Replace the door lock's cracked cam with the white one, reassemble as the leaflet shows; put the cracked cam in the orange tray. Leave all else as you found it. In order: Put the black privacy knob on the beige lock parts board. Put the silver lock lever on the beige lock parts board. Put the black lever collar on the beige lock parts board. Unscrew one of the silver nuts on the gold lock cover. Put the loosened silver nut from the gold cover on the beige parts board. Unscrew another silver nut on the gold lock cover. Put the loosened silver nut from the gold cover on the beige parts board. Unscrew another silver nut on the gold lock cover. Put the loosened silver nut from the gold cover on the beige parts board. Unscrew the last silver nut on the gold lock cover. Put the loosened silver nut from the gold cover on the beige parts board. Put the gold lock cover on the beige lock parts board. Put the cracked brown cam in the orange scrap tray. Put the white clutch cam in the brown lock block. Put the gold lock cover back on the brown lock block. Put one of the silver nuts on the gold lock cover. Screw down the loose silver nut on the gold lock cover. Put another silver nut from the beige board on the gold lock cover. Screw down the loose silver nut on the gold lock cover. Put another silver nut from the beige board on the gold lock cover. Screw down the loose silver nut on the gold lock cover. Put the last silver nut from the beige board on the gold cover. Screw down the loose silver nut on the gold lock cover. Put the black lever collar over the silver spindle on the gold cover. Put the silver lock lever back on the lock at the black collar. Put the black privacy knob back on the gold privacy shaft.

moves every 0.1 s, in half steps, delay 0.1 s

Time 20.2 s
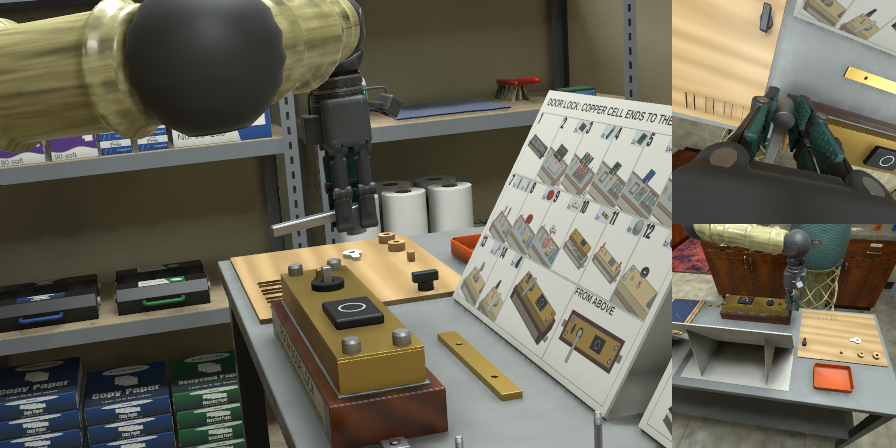C512 R501559551506600500522499402024e479504432

R525518603503500495500e529502592
R523526602503500493500e526510593
R525526599e523512591
R524536597501498496500e517520592
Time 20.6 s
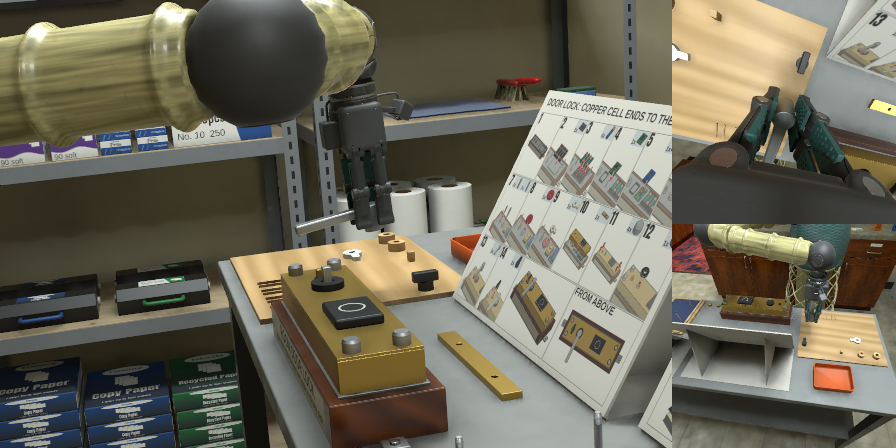C512 R507564572509600501522499402024e485505452

R524540595503498493500e515522591
R523550589e508530586
R519550578503500495500e506524576
R514558562501500496500e502534562
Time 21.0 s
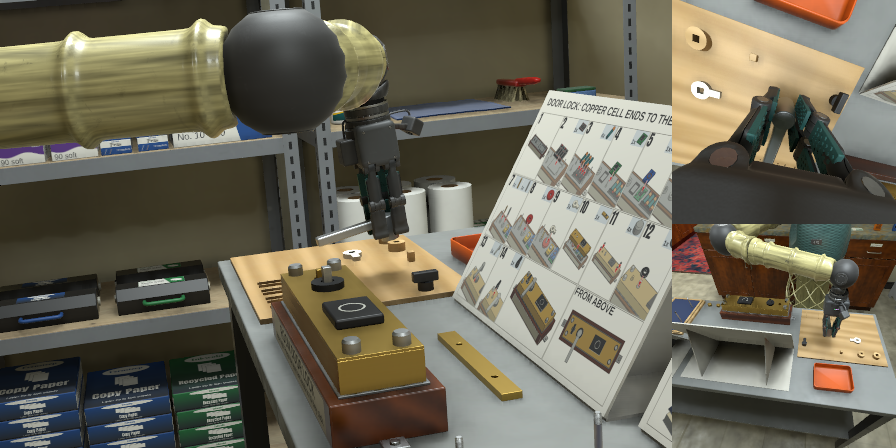C512 R512574592511599502523499403024e487511472

R511546541e501524542
R503542520e500524522
R503526504
R502518500
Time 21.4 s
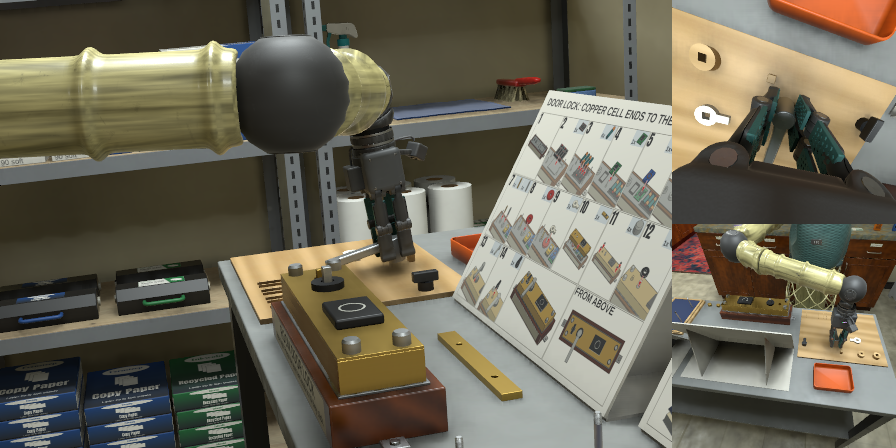C512 R514582597513599502523499403024e487515478

hold
hold
R498500500
hold
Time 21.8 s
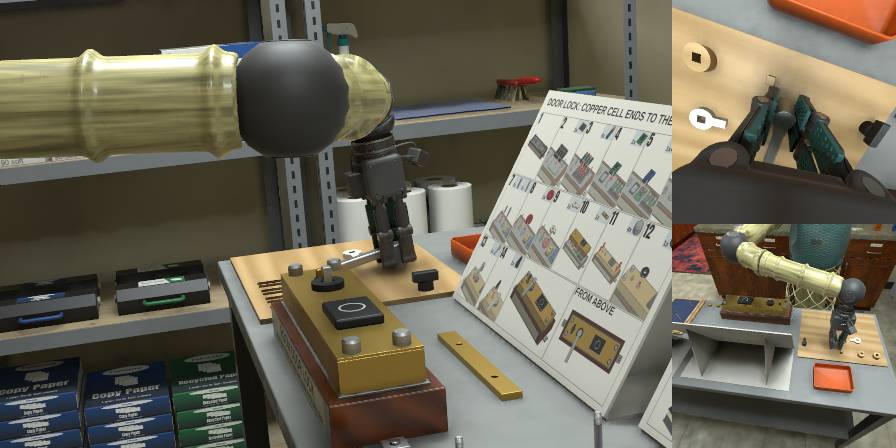C512 R514584597513599503523500403024e487516478

R500500500500500500514
hold
R500500500
hold
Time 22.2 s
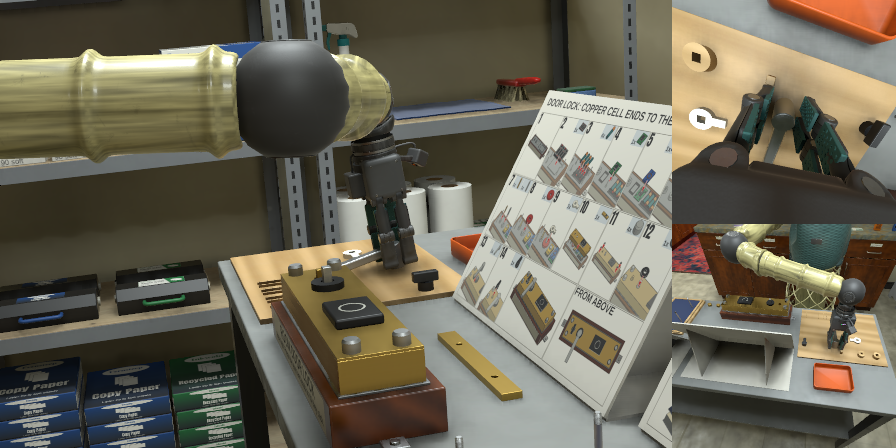C512 R514584597513599503523500403038e487516477

R498498500
R500486500
R500472500
R500446500e504476497
R497428496e501468494
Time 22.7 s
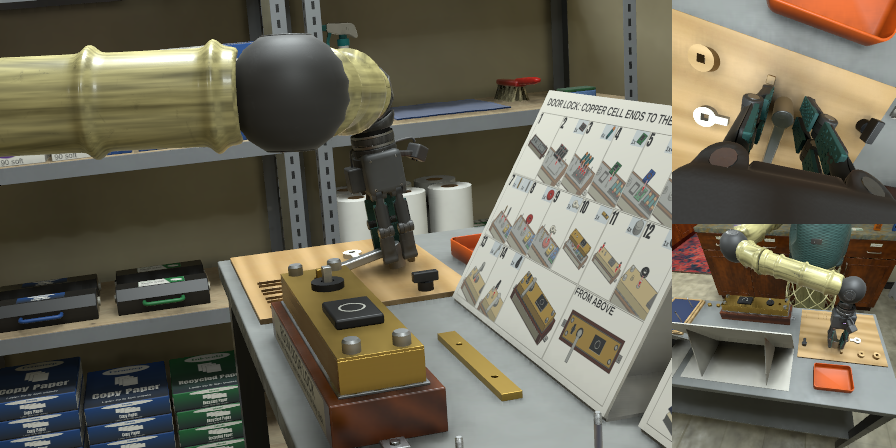C512 R514580597513599503523500403038e487513477

R494418477e500458474
R488420453500500502511e498458454
R484428430499500504500e495460434
R478440414e493474418
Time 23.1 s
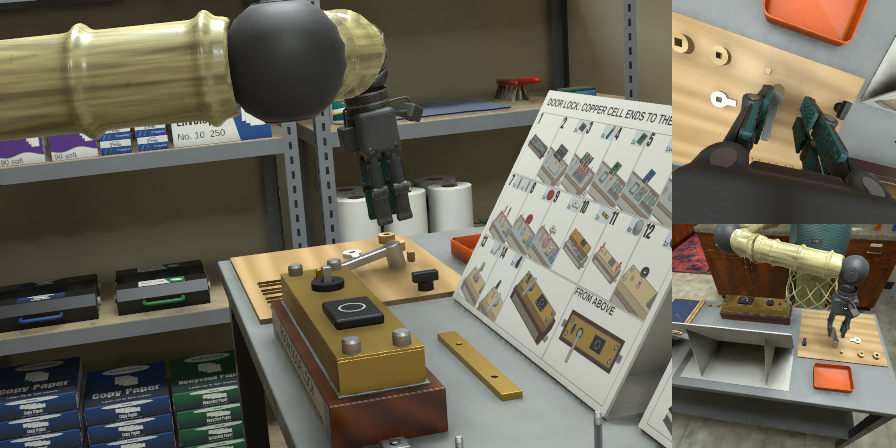C512 R512562591513599503523500403041e487504468

R476450405499500504500e488480405
R475458401499502506500e484482405
R475468397497502507500e480488404
R472472395497500507500e474486403
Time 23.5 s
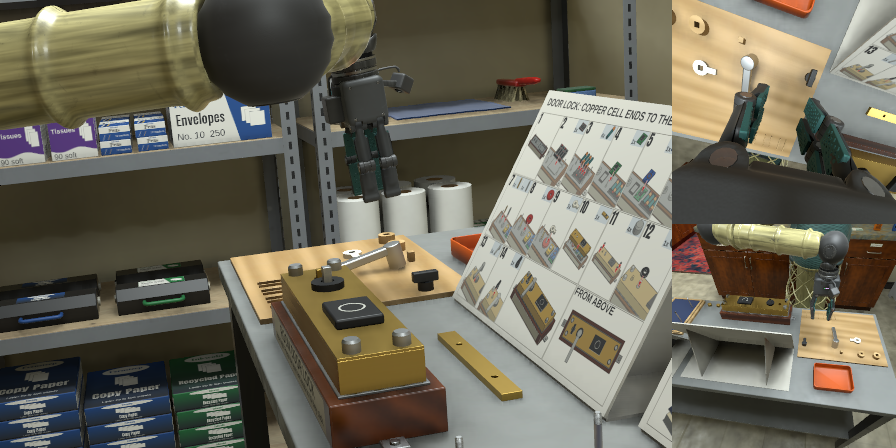C512 R507552570510599503522500403049e483500447

R472478393497500507500e469488400
R472480393497500507500e465494398
R472486393497500507500e461496399
R472496391497500507500e457506402
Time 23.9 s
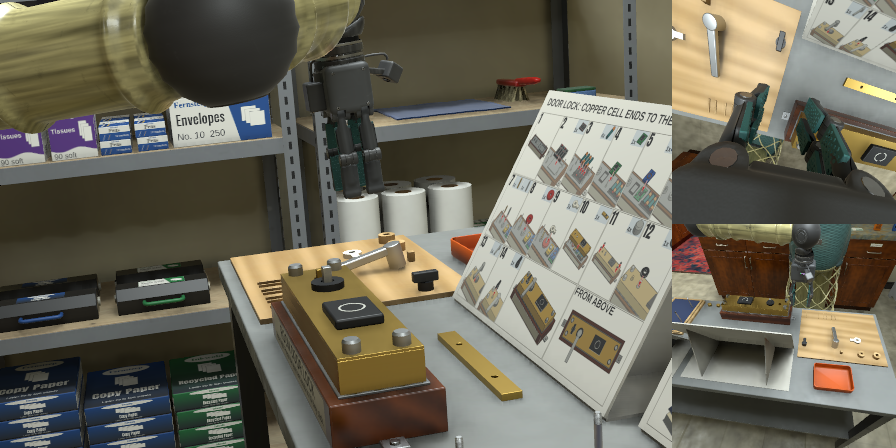C512 R501547547507600502522500403049e476498425

R472500391497500507500e454510404
R472510393e447510403
R473526401499502506500e447518413
R477540413e448524421
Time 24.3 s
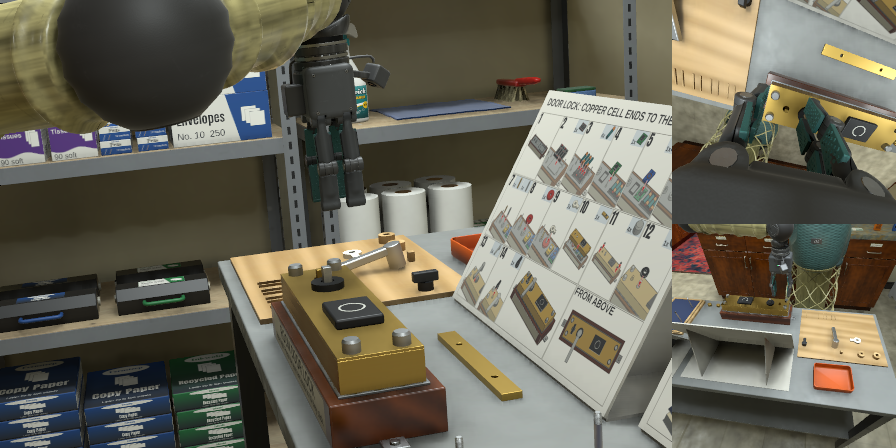C512 R494548524504600501522500403049e464501405

R486558441497500505500e468528451
R491568471e484528474
R496564490e495526493
R498552498e500526498
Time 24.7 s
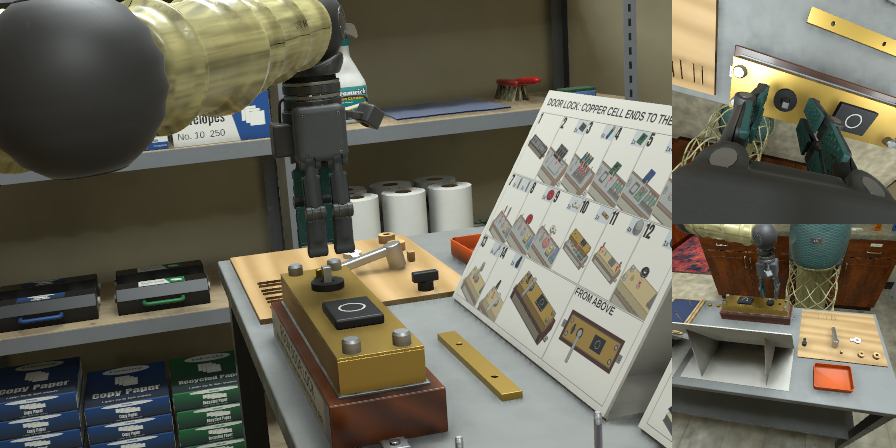C512 R492563513501600500522500403049e459507397

R500532500
R498522500
hold
hold
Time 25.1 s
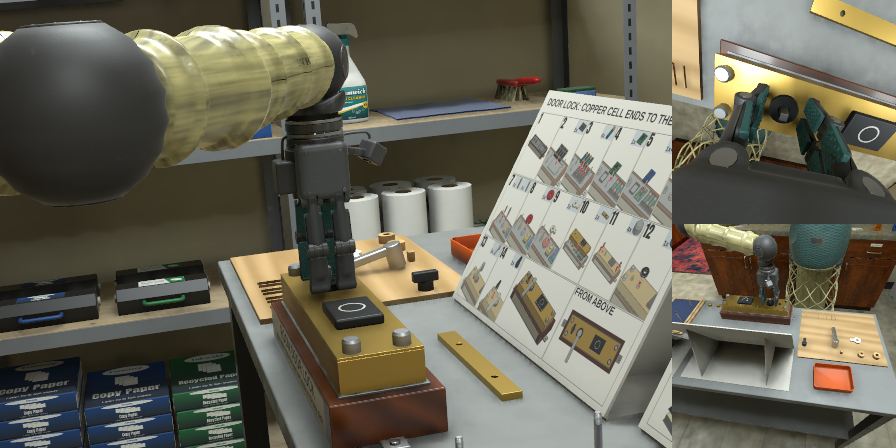C512 R492568513501600500522500402049e459509397

R500498500500500500460
R500500502500500500460
R500500502500500500460
R500500500500500500467
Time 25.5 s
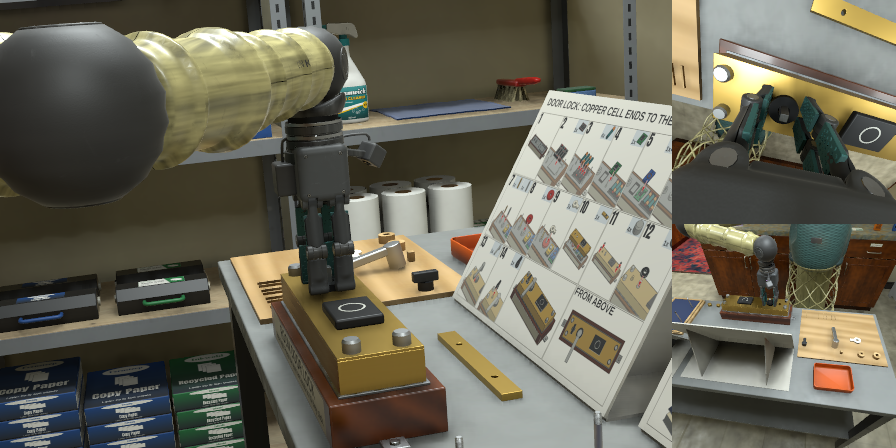C512 R492567513501600500522500402033e459509397

hold
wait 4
R498494502
R498488502
R500480502
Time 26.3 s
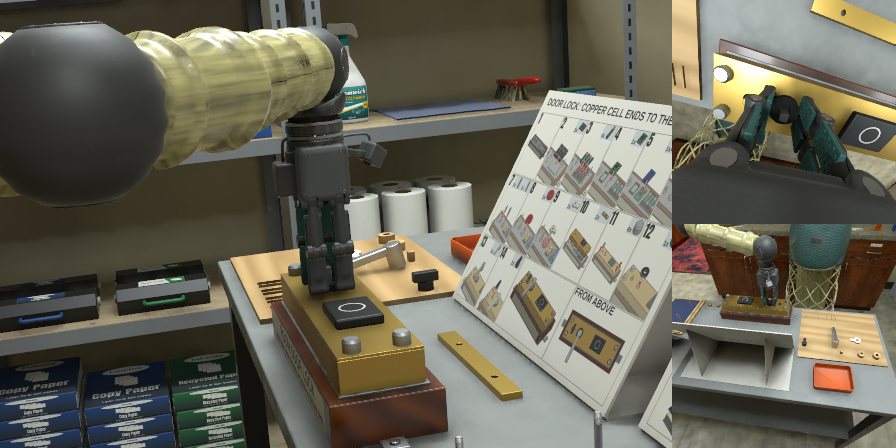C512 R492567513501600500522500402033e459508397

R500472500
R500460500
R500448502e500484498
R501440508
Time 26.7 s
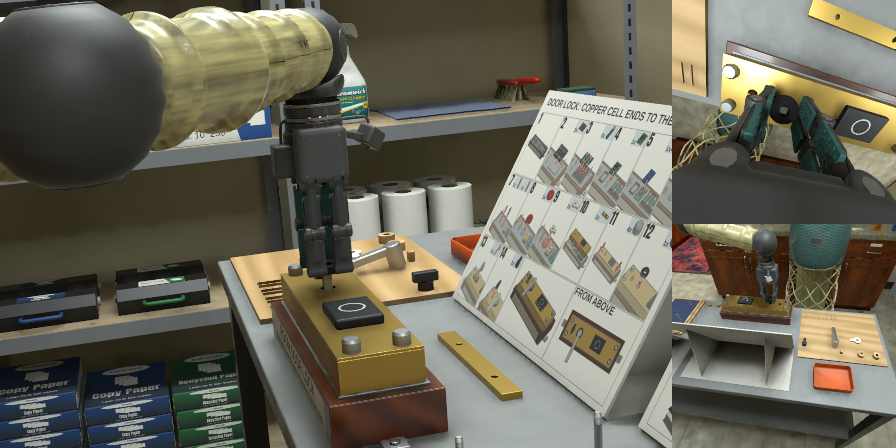C512 R492560513501600500522500402033e459505397

R507440519
R517454544e529478542
R528476568e543488562
R535500587e552498581
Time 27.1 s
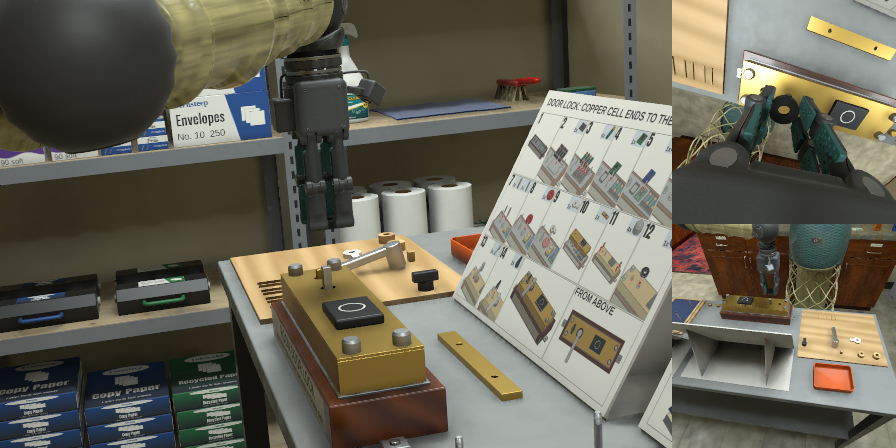C512 R494549520501600500522500402033e465500406

R538518597e553506590
R539530599e550514591
R538538597e543514588
R538546595e539522591
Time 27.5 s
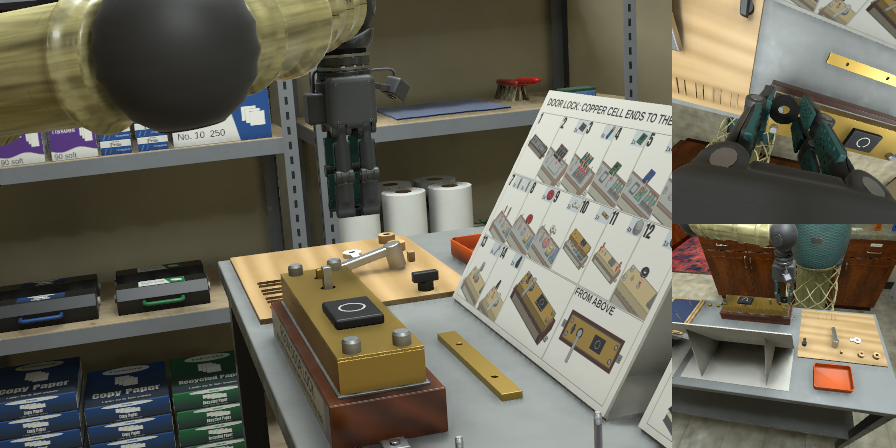C512 R503553540500600500522500402033e476502426

R537548591e535524587
R535552591e529524587
R535558589e526528585
R535564587e522532586
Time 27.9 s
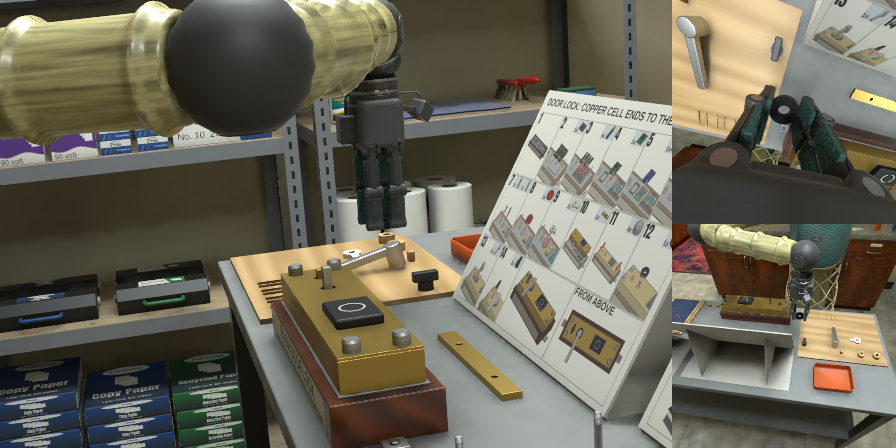C512 R511564560500600499522499402033e483508446

R534560584
R529566576e510538575
R525562565e508540563
R517556542e503534542
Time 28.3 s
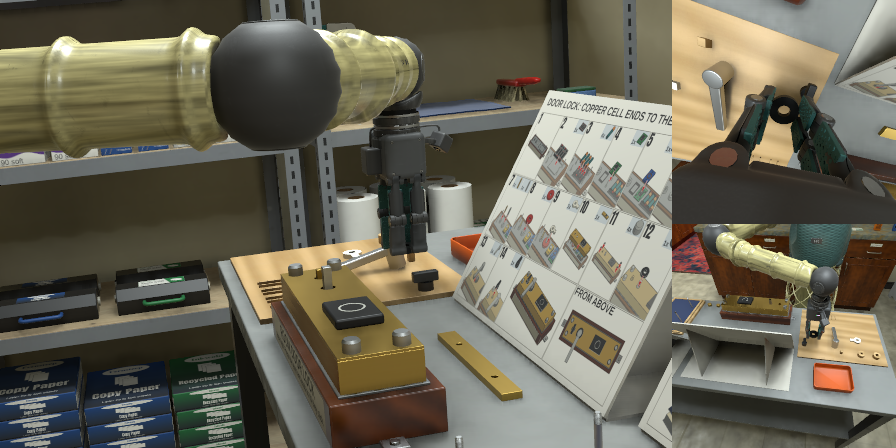C512 R518576577500600499522500402033e486514463

R510546523
R506524509
R498522502
hold
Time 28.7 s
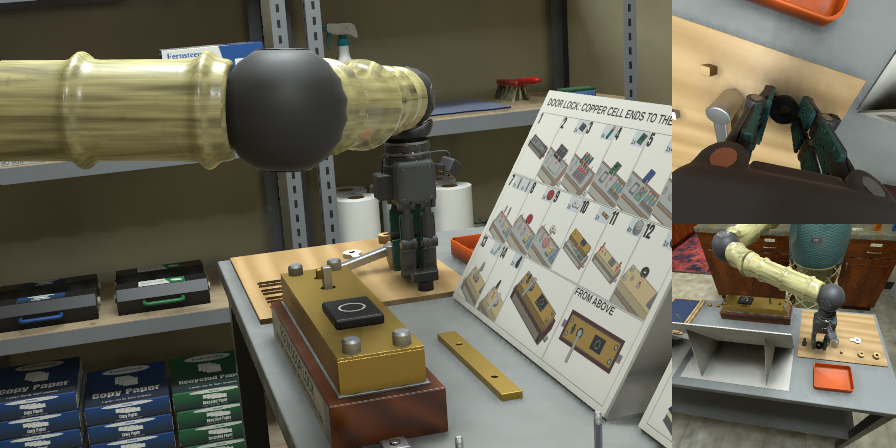C512 R520585582501600500522500402033e486518466

hold
hold
R498500500500500500515
hold
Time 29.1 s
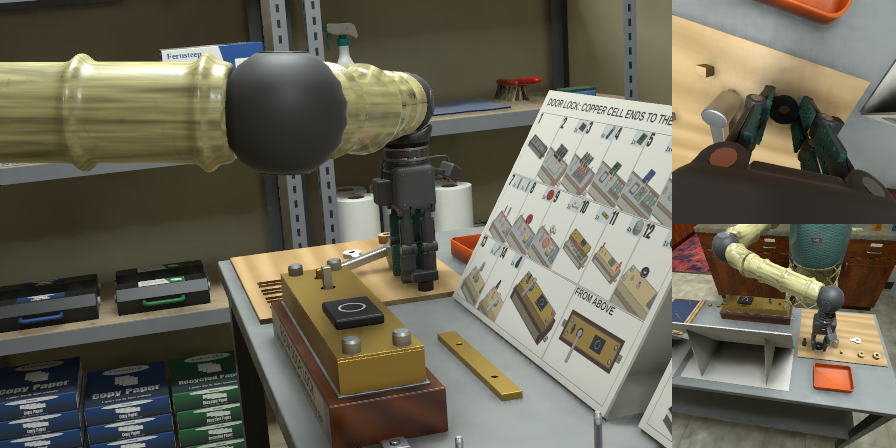C512 R520586582501600500522500402033e486518466

hold
hold
R500492500
R500480500
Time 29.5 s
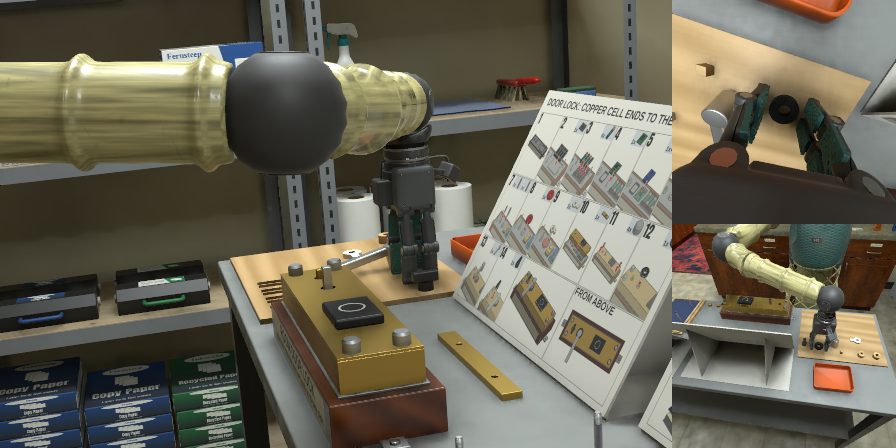C512 R520585582501600500522500402048e486517466

R495458493500506500500e500484488
R485436480500516500500e500472474
R474428464500526500472e497464458
R463430449500538500500e494464442
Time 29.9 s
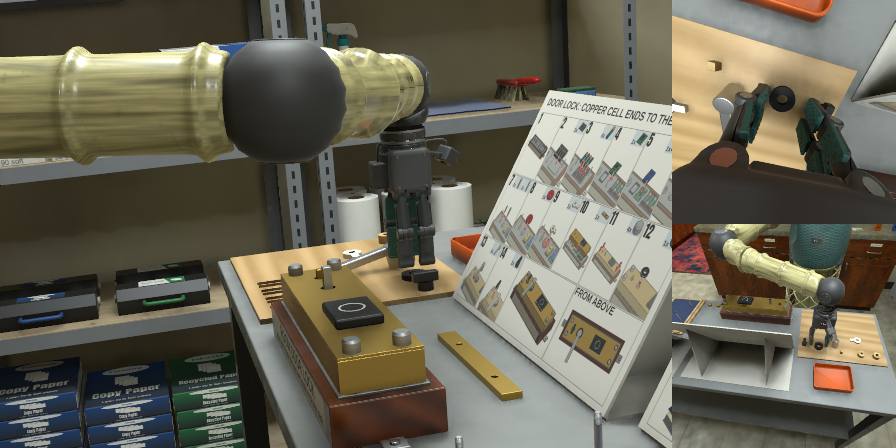C512 R517574577501600500511500401044e486512461

R455438438500546500500e491472431
R450450431500550502500
R447460428500554502500
R443468424498556502500e479482422
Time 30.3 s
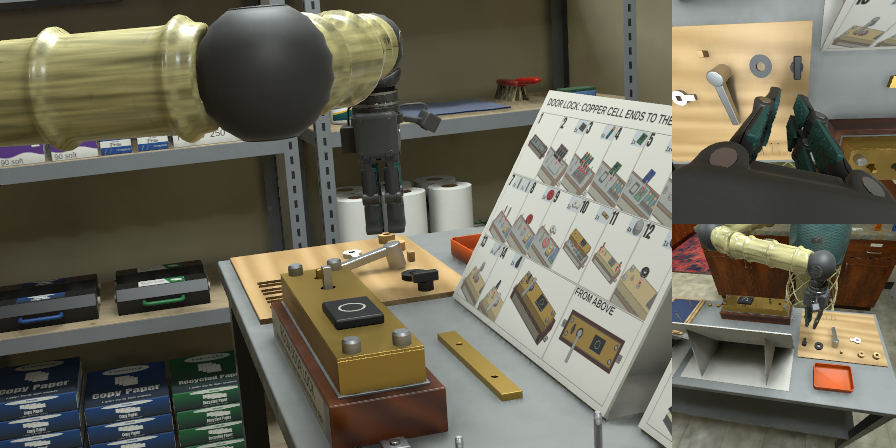C512 R506562563502600501475501403020e483506445

R443470422498558502500e477490423
R443478422498558502500e473492421
R442484420498560502500e470490420
R438494419499560504500e464498419
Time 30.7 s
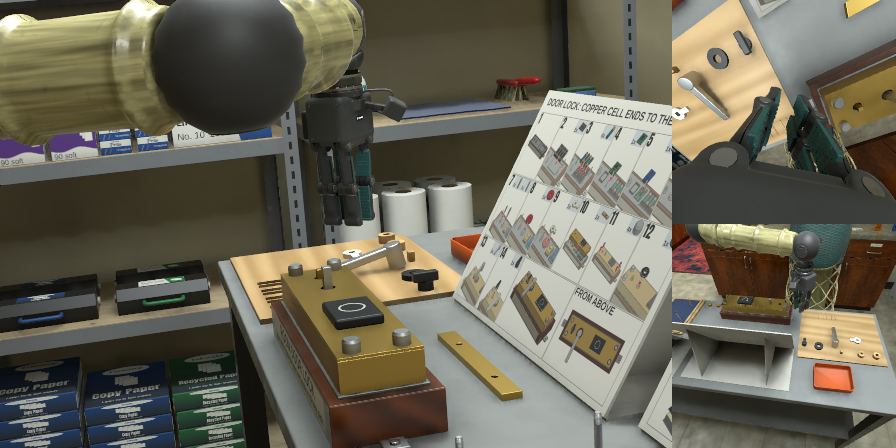C512 R494558547502600500437501423020e477504427

R443498422500558502500e462494419
R445520428498554502500e463510425
R461524446498542502500e473510446
R475532470498526502500e483516468
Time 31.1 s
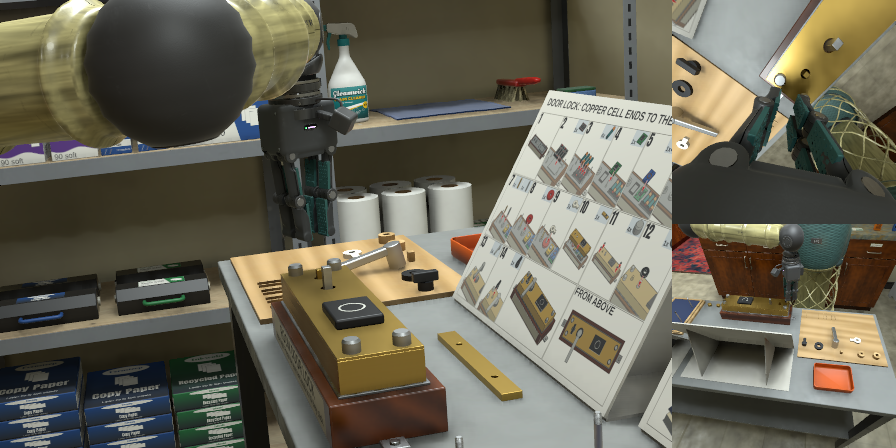C512 R484559533502600501414502450020e469504412

R490524487
hold
hold
hold
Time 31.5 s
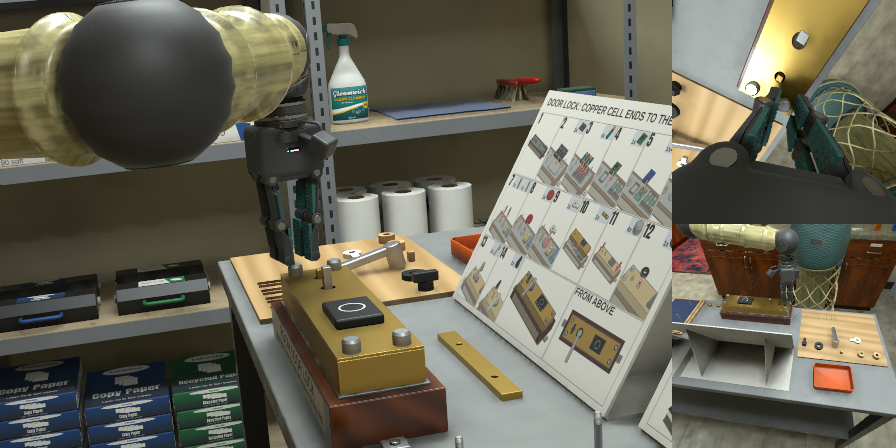C512 R482563530501600500410501456020e468506411

hold
R498508500500502500500
R498516500
R498520500
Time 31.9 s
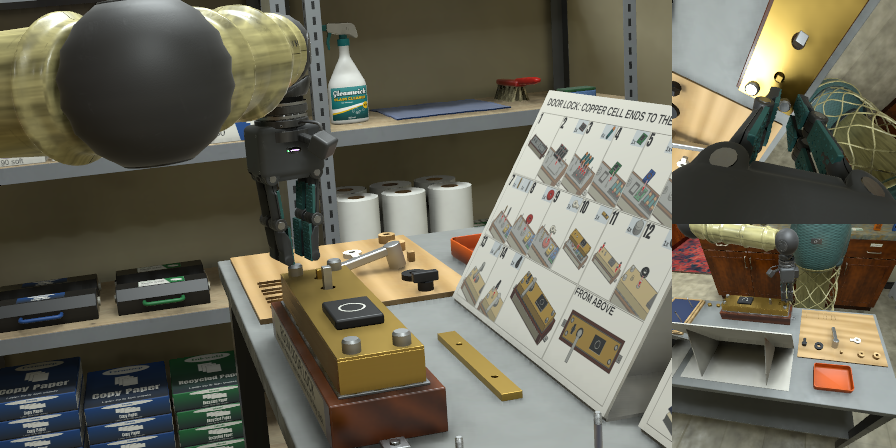C512 R481564530501600500410501457020e468506411

R498518502
R500510502
R500504500
hold
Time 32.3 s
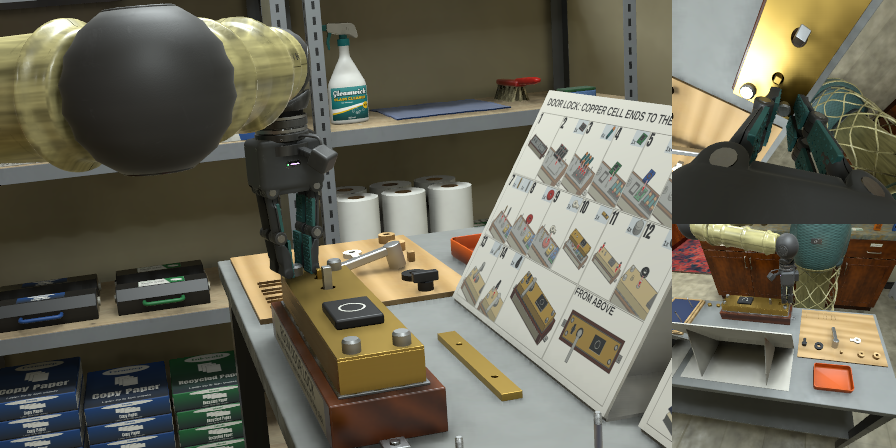C512 R481567530501600500410501457020e469507411

hold
R500498502500500500480
hold
hold
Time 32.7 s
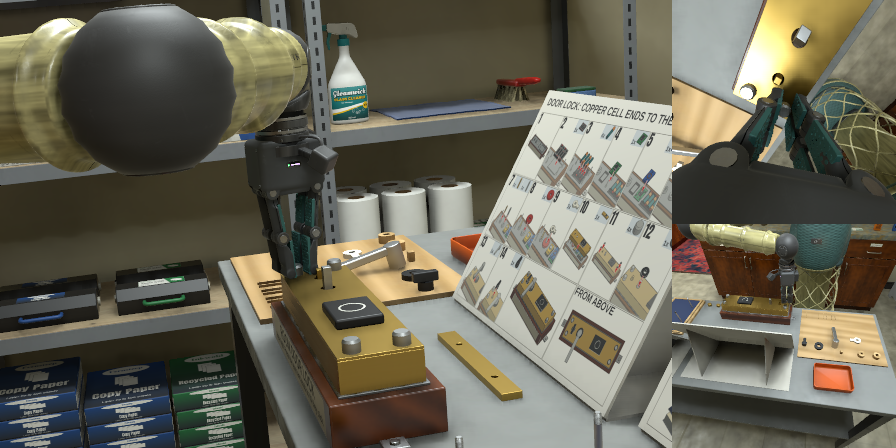C512 R481567530501600500410501457014e469507411

hold
hold
hold
R498500500500458500500e500506500
R498500500500414500500e500508502
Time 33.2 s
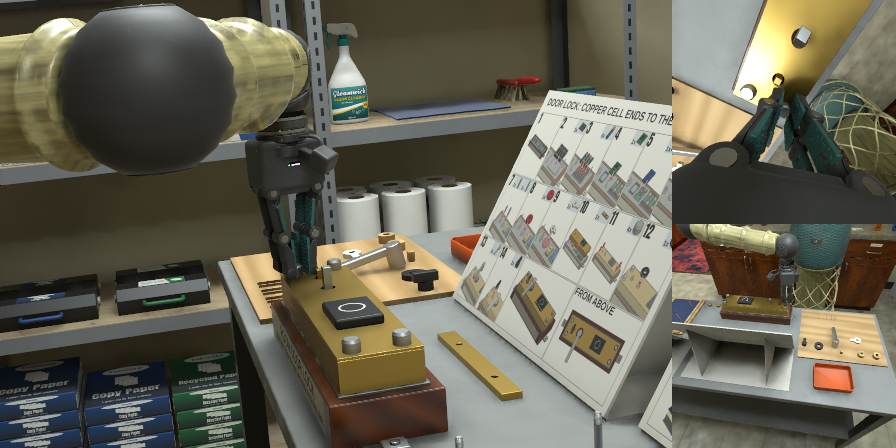C512 R482567530501600500421501439013e469507411

R498500502500398500500
R498500502500398500500e502502500
R498500502500398500500
R498500502500398500500e500500498
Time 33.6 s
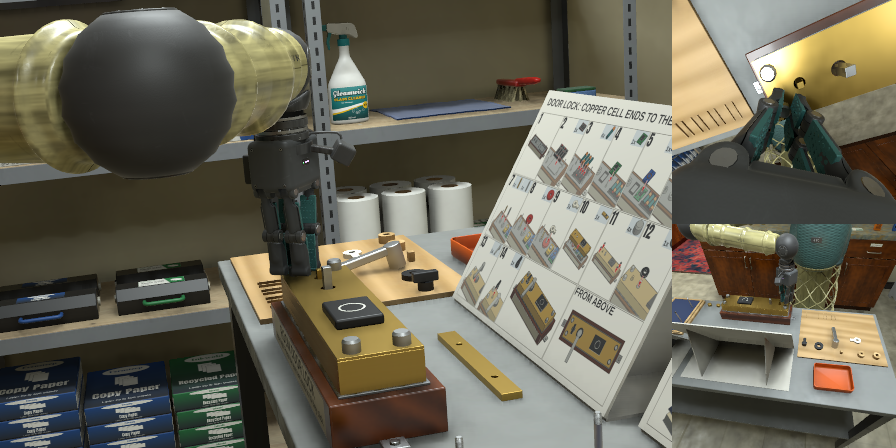C512 R482567530501600500476500403013e469507411

R498500502500398500500e500502498
R498500502500398500500e500502498
R498500502500398500500e502504500
R498500502500398500500
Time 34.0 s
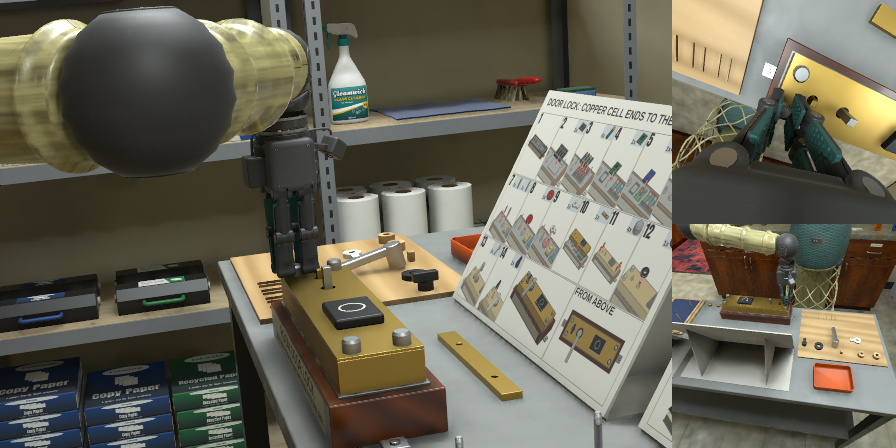C512 R482567530501600500558500419013e468508411

R498500502500398500500e500496498
R498500502500398500500e500502498
R498500502500398500500e502506500
R498500502500398500500
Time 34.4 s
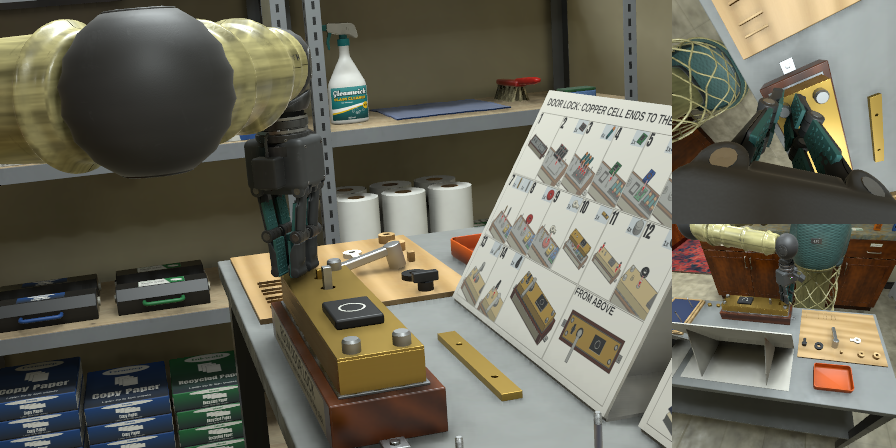C512 R482567530501600500598499482013e469508411

R498500502500398500500e502502500
R498500502500398500500
R498500502500398500500e502504500
R498500502500398500500
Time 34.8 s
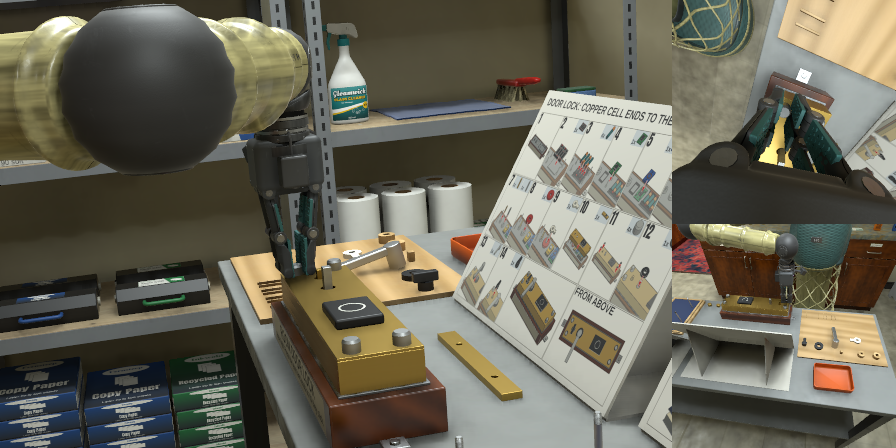C512 R482567530501600500589499547013e469507411

R498500502500398500500e499500496
R498500502500398500500e499502496
R498500502500398500500e499502496
R498500502500398500500e502504500
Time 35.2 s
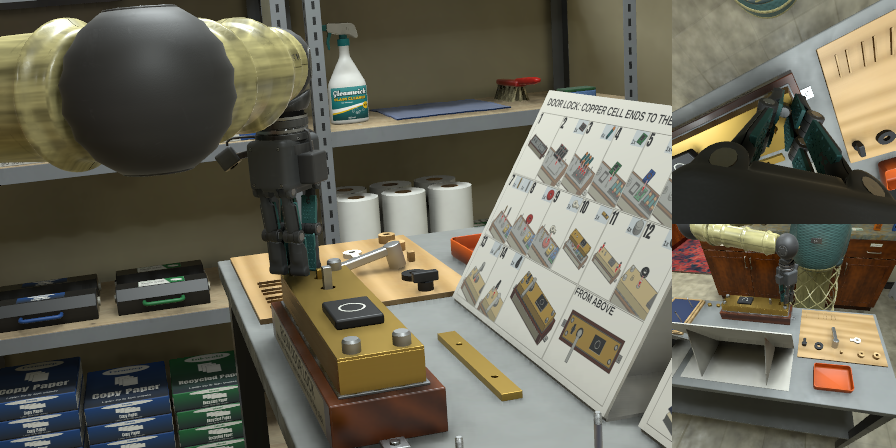C512 R482567530501600500532500595013e469507411

R498500502500398500500
R498500502500398500500e499500496
R498500502500398500500
R498500502500398500500e499502496
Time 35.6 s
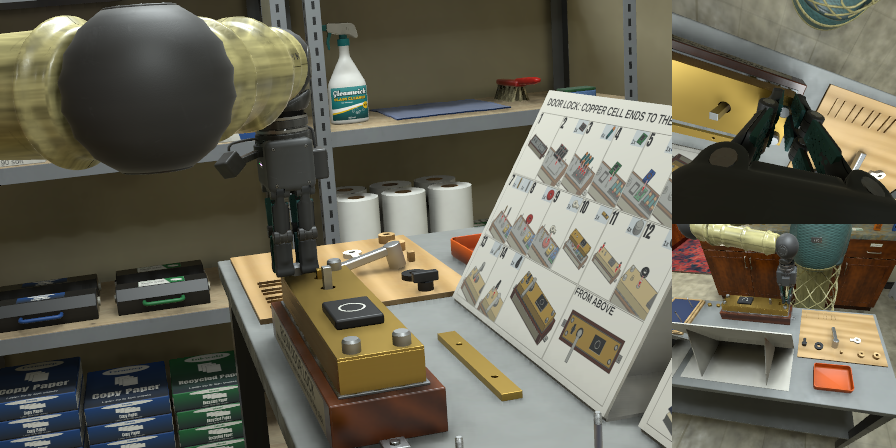C512 R482567530501600500457501590013e469507411

R498500502500398500500e499504496
R498500502500418500500
R498500502500456500500
R498500502500490500514
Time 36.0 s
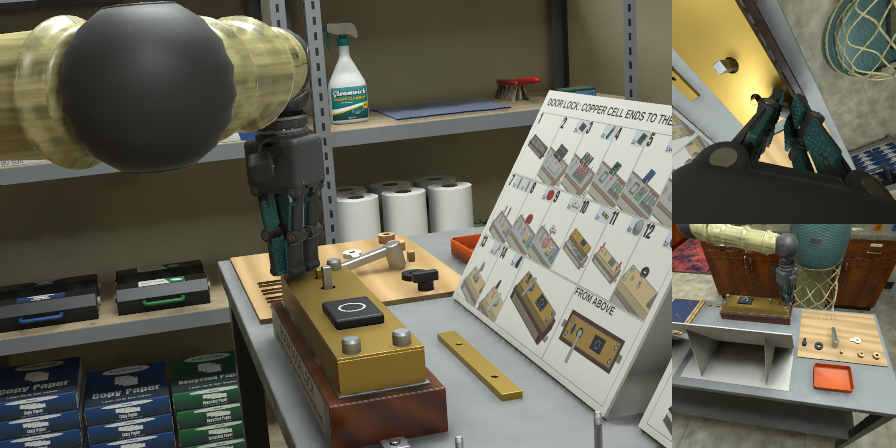C512 R481567530501600500415501553013e469506411

R498500502500502500506
R500500500500524500500e500510500
R500500500500562500500
R500500500500592500500e500502500
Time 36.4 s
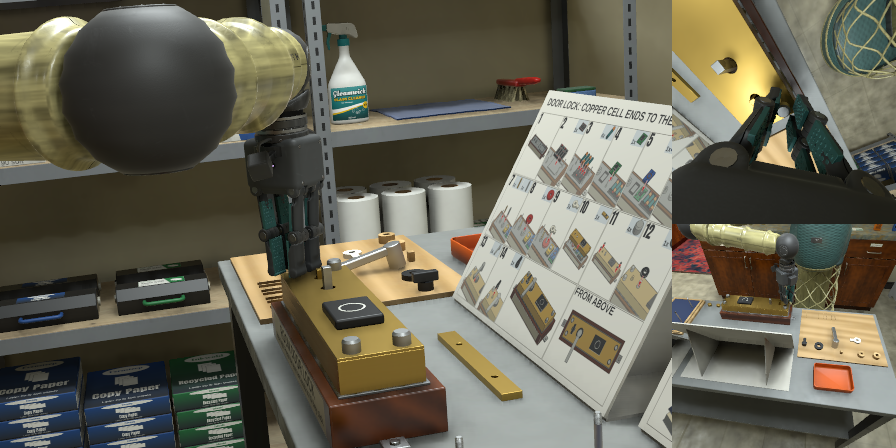C512 R481567530501600500428501569019e469507411

R498500502500602500500
R498498500500602500500e500504500
R500498500500600500500
R500502500500602500500e500502500
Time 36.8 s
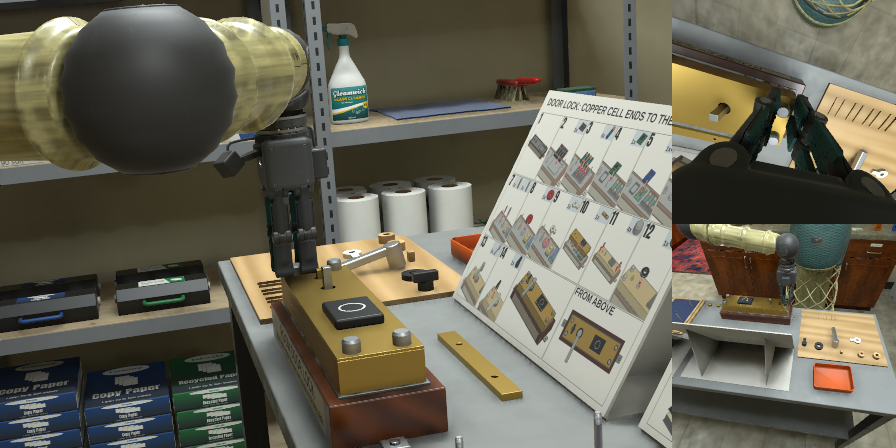C512 R481567530501600500505500600019e469507411

R500500502500600500500e502506500
R500498502500600500500
R500498500500602500500e500500498
R498500500500602500500
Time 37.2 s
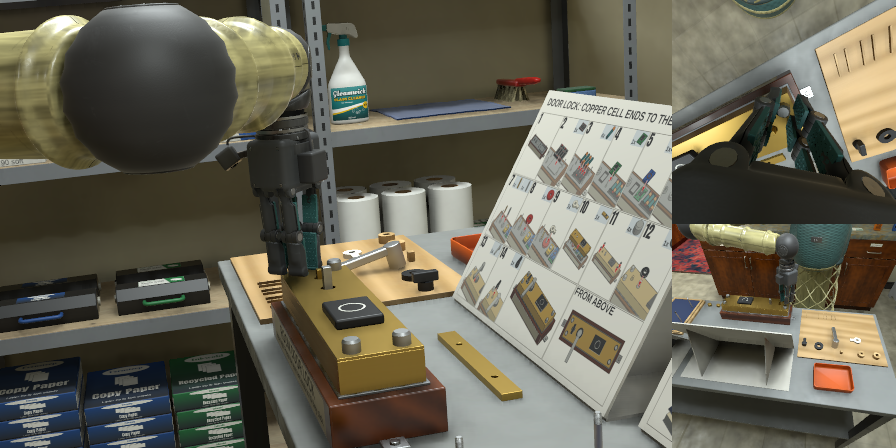C512 R481567530501600500573499568019e469507411

R500500500500602500500e500504502
R500500500500602500500
R498500500500602500500e500504502
R498498502500602500500
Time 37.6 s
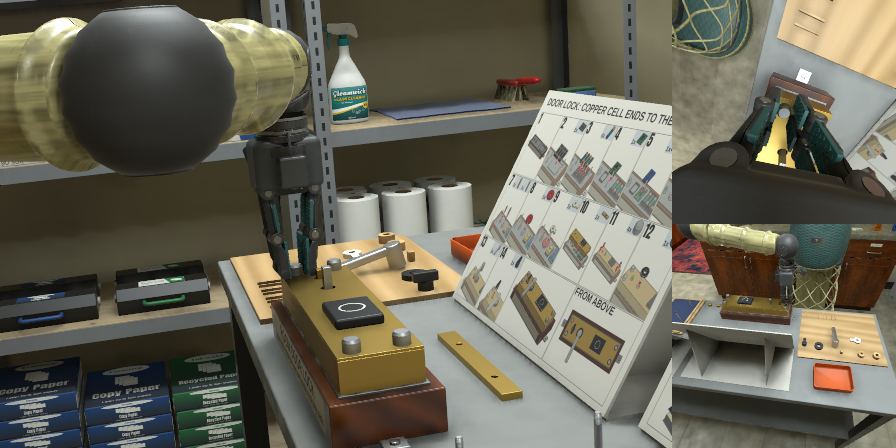C512 R481567530501600500600499499019e469507411

R500500502500602500500e502504500
R500500500500600500500
R500500500500600500500e500504502
R500500500500600500500
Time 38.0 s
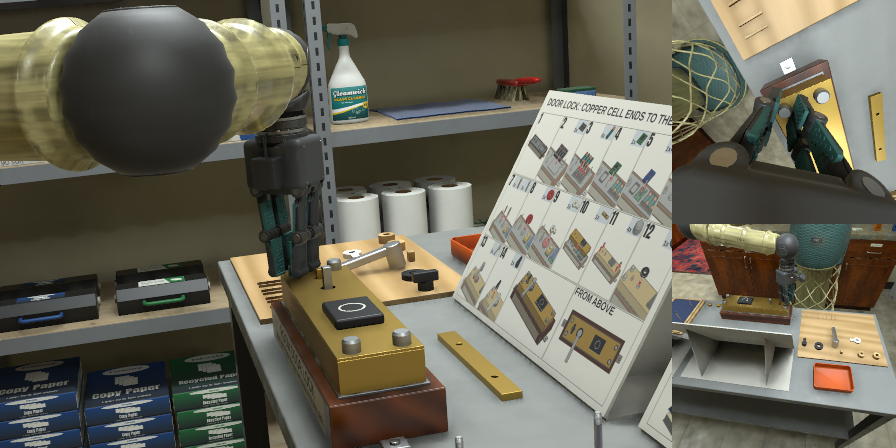C512 R481567530501600500572499431019e469507411

R500500500500602500500e500504502
R500498500500602500500
R498500502500600500500e502504500
R498498502500602500500
